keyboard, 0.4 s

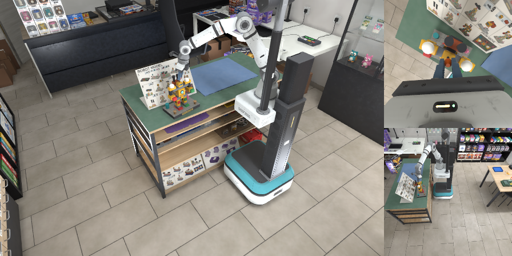R -117 857 1523, -22 97 9, 36 0 93, 17. Base. Camera 1120, -3 65 76, 100 4 0

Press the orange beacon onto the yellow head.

> d1 f4 w1 x16
